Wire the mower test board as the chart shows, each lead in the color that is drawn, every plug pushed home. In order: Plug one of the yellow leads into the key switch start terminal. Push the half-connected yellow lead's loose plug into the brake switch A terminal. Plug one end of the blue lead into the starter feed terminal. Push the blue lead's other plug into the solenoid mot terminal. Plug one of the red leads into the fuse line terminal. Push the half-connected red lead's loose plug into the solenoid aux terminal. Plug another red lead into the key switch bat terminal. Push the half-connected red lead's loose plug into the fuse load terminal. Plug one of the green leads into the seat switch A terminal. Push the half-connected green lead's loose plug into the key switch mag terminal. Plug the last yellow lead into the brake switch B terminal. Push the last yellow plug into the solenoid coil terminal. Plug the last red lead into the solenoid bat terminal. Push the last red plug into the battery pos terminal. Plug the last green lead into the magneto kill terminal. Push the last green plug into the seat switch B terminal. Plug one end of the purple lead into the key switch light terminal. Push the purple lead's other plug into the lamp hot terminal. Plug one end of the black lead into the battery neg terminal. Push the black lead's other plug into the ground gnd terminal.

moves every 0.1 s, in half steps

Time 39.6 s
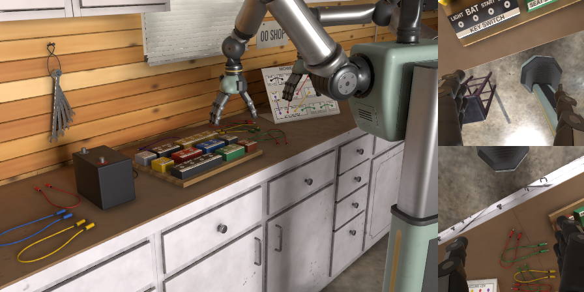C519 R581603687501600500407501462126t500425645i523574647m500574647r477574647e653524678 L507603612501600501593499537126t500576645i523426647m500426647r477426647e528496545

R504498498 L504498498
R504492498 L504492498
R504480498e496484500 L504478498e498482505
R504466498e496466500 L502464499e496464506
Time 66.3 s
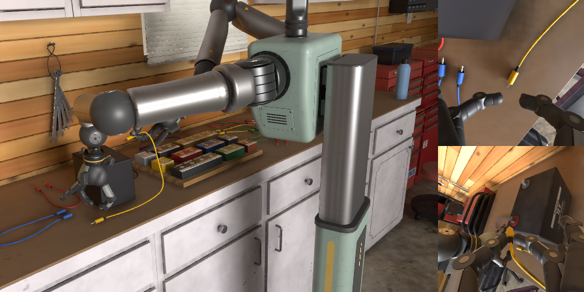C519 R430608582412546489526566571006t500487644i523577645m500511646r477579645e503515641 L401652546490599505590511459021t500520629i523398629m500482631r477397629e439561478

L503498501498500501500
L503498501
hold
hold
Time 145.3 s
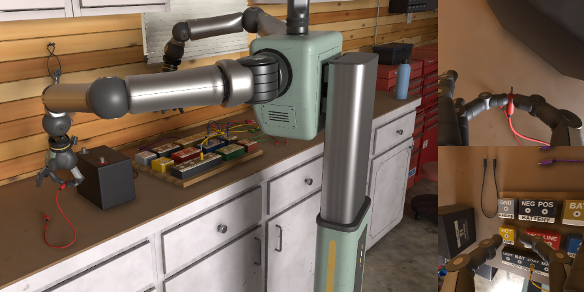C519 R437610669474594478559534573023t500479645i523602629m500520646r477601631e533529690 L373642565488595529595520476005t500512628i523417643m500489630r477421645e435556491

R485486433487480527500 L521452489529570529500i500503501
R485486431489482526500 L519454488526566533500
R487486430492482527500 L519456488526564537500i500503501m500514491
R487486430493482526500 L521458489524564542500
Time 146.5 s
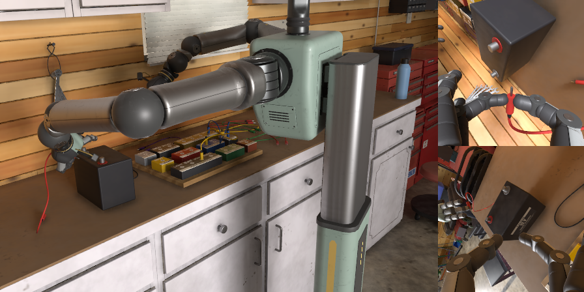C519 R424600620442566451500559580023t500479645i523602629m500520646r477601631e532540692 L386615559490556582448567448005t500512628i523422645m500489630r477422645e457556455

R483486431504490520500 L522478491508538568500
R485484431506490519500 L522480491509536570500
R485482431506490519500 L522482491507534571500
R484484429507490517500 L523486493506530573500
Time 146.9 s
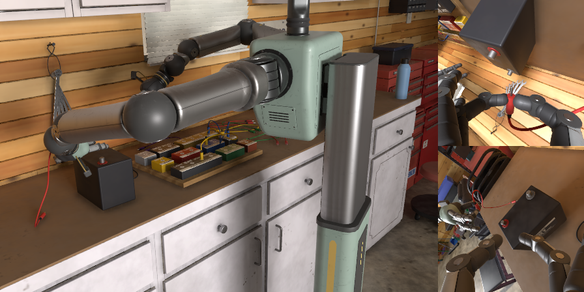C519 R419597604437559449485555582023t500479645i523602629m500520646r477601631e525540687 L390611557487544589409531471005t500512628i523422645m500489630r477422645e463556450

R483484431507492517500 L523488493504528574500
R481484432509492516500 L522492491503524576500
R480484430509492516500 L522494491504522578500
R480482430510494513500 L522498491503518576500
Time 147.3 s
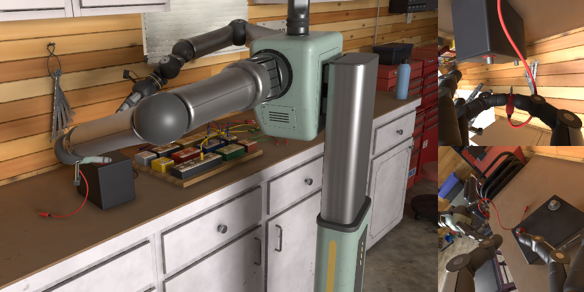C519 R414594589434555448473547584023t500479645i523602629m500520646r477601631e516539679 L394609555482533593404476489005t500512628i523422645m500489630r477422645e469556446

R482482430512496513500 L523500493503516576500
R480480430513496512500 L521502494503512570500
R480480430513498510500 L517504495503508559500
R479480433515500509500 L514502497500504543500
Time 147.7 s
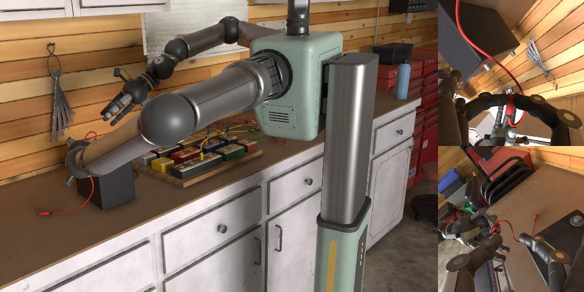C519 R410591575431554451468538587023t500479645i523602629m500520646r477601631e507535667 L397610554477521595424435496005t500512628i523422645m500489630r477422645e471556444

R478484436517504506500 L510502498501502528500
R479486437519508503500
R482494445520510501500 L504498500
R488502460517510500500
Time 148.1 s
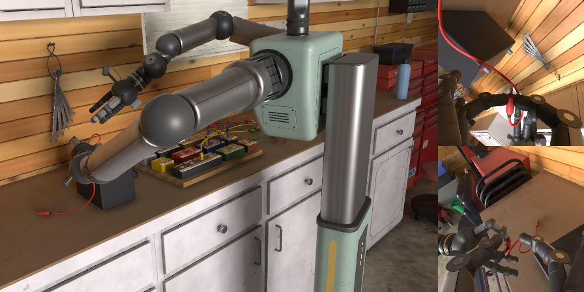C519 R404589560428558462470523593023t500479645i523602629m500520646r477601631e499529648 L398610553475517595437423497005t500512628i523422645m500489630r477422645e471556444

R494510474513510499500
R499514487
R502514495502502499500 Lt500493497m500515490
R504510500
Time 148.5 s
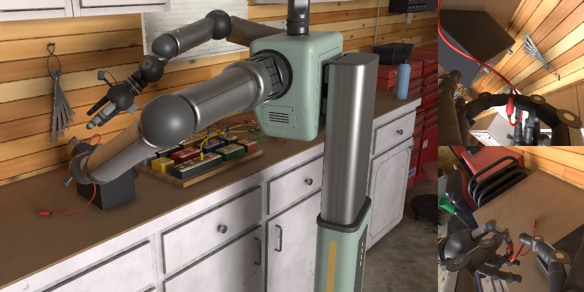C519 R402592556427561469475518595023t500479645i523602629m500520646r477601631e496529640 L398610553475517595436423497005t500512628i523422645m500489630r477422645e471556444

hold
hold
hold
hold
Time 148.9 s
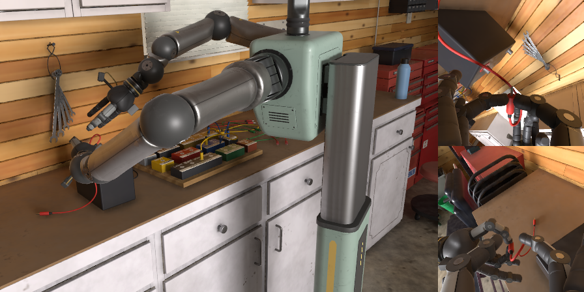C519 R402592556427561469475518595023t500479645i523602629m500520646r477601631e496529640 L398610553475517595436423497005t500512628i523422645m500489630r477422645e471556444

hold
hold
R504504498
R505514496
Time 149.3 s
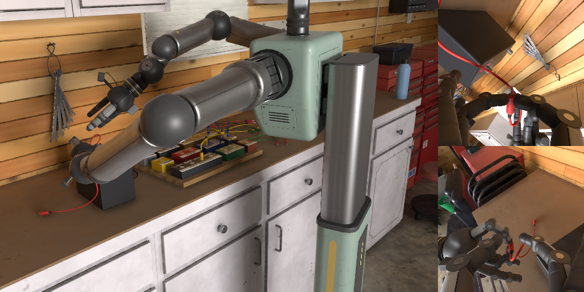C519 R402592556427561469475518595023t500479645i523602629m500520646r477601631e496529640 L398610553475517595436423497005t500512628i523422645m500489630r477422645e471556444

R505524496
R506532493
R508538493
R508542493
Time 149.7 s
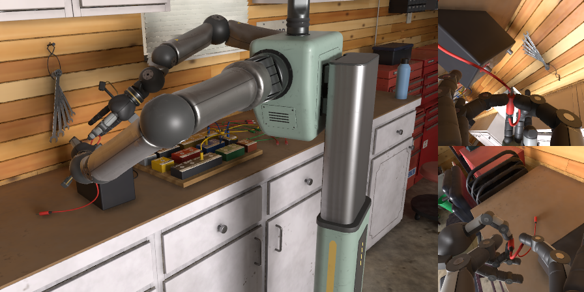C519 R403600554427561469475518595023t500479645i523602629m500520646r477601631e495533639 L398611553475517595436423497005t500512628i523422645m500489630r477422645e471556444

R509532494502500499500
R509524496t500502500m500499500
R508516499t500502499m500497499r500501499
R506510500t500507498i500497502m500489497r500499500
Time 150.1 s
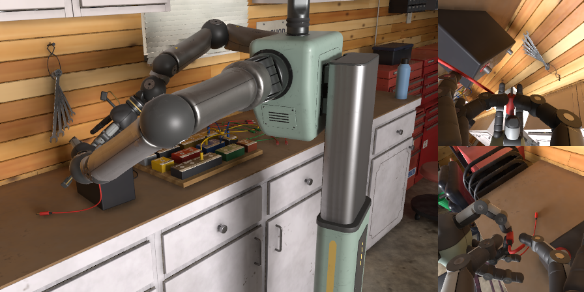C519 R404606553427562470475517595022t500479645i523602629m500519646r477601631e494536638 L398611553475517595436423497005t500512628i523422645m500489630r477422645e471556444

Rt500501500i500500499m500499500r500502498
Rt500505499i500498501m500493498r500501499 Lt500491495m500513492
R504498500t500499501i500502498m500502502r500504496
Rt500502501i500502499m500498501
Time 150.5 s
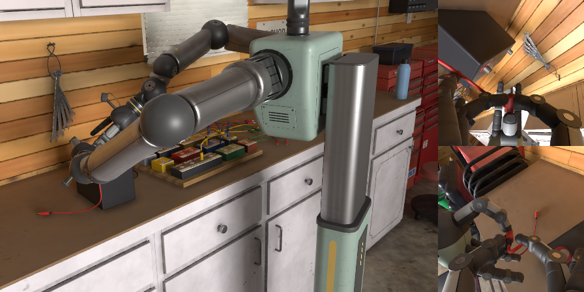C519 R404607553427562470475517595013t500483644i523601630m500513645r477599633e494537638 L398610553475517595436423497005t500512628i523422645m500489630r477422645e471556444

Rt500503501m500498502
Rm500496500
Rt500502500m500495500
Rt500499500m500494500
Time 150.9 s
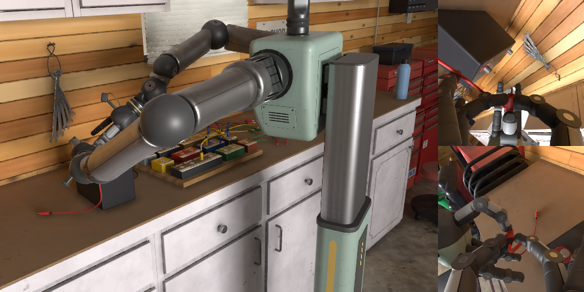C519 R404607553427562470475517595010t500484645i523603629m500512647r477598633e494537638 L398611553475517595436423497005t500512628i523422645m500489630r477422645e471556444

Rt500505498m500493497r500504496
Rt500515494i500497503m500479490r500502498
Rt500524489i500494505m500468480r500499501
Rt500526487i500494505m500465477r500496503
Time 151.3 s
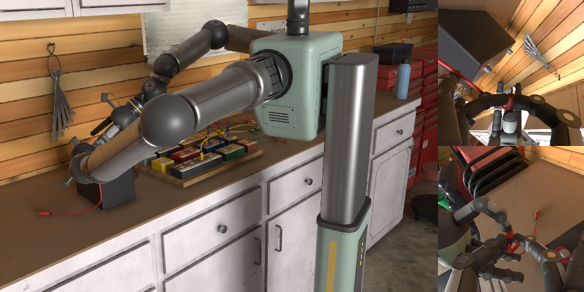C519 R404607553427562470475517595006t500486645i523601631m500509647r477597634e494537638 L398610553475517595436423497005t500512628i523422645m500489630r477422645e471556444

Ri500494505r500495504
Ri500494505r500495504
Ri500494505r500495504
Ri500494504
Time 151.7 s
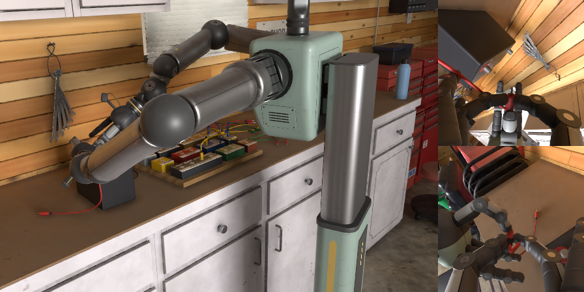C519 R404607553427562470475517595005t500487645i523593637m500510646r477591638e494537638 L398610553475517595436423497005t500512628i523422645m500489630r477422645e471556444

hold
Ri500497502 Lt500491495m500514492
Ri500495503 Lt500495497i500494497m500509495r500493497
Lt500502499i500483491m500500498r500483491
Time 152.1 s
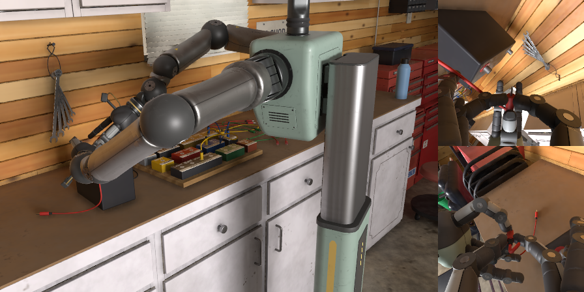C519 R404607553427562470475517595005t500487645i523587641m500510646r477588641e494537638 L398610553475517595436423497005t500512628i523419644m500489630r477419644e471556444

L503498501t500508501i500482489m500494500r500485491
Lt500509502i500485490m500493501r500487491
Ri500498501 Lt500507501m500493501r500491493
Lt500503500i500494495m500497501r500490492
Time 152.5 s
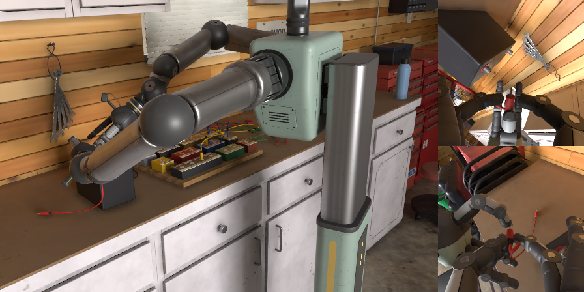C519 R404607553427562470475517595005t500487644i523585642m500510647r477588641e494537638 L398611553475517595436423497019t500519629i523404635m500483630r477404634e471556444

hold
Ri500498501
Li500496496r500499499
L504498500
L504498498
